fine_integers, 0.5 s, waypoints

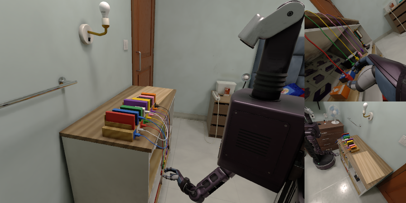R 411 -120 513, 91 39 -12, 40 -92 1, 27, tips 12 19 104, 20 59 105, 6 59 105, -9 34 55, -18 33 50. Base. Camera 27 493 1214, 59 -73 -34, -77 -64 3
41122,-11975,51319,-21302,-4488,-18824,2708,1233,1947,10448,1973,5908,10548,558,5923,10518,-859,3398,5544,-1812,3273,5021,0,0,0

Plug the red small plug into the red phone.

42577,-11403,51194,-21321,-4501,-18838,2755,1247,1893,10446,1971,5917,10546,555,5932,10515,-867,3419,5468,-1801,3292,5001,-1,-3,0
